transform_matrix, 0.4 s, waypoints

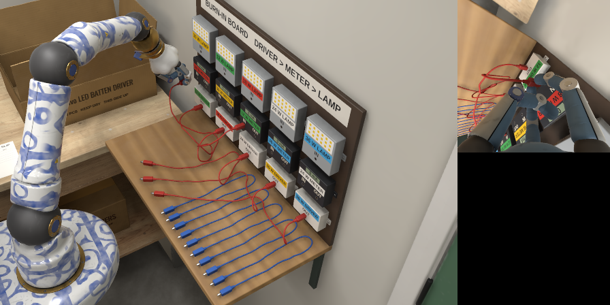R 587 304 161, 51 1 -86, 86 3 51, 18, tips 0 27 99, 12 3 143, -11 2 143. Base. Camera 25 -831 1053, 40 61 -68, 85 -53 2
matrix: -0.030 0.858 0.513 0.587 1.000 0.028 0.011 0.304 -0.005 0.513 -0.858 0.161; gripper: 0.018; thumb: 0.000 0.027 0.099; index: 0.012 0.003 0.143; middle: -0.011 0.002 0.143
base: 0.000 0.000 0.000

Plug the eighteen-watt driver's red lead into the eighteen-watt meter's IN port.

matrix: -0.003 0.850 0.527 0.589 1.000 0.000 0.006 0.303 0.005 0.527 -0.850 0.159; gripper: 0.003; index: -0.002 0.001 0.137; middle: 0.002 0.000 0.136
